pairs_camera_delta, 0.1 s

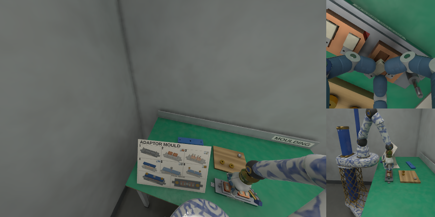R 405 461 630, 0 78 63, -97 -15 18, 15, tips 0 -15 132, 13 7 131, -15 8 133. Base. Camera 813, 0 -78 -63

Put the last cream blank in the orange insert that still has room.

position x=-3 y=+7 z=-1 rotation rx=+0.1 ry=-4.4 rz=-3.2 grip=-3 thumb thumb_x=+0 thumb_y=+0 thumb_z=-1 index index_x=-1 index_y=-1 index_z=-1 middle middle_x=+2 middle_y=-2 middle_z=-1 | base forward=+0 left=+0 turn_left=+0.0
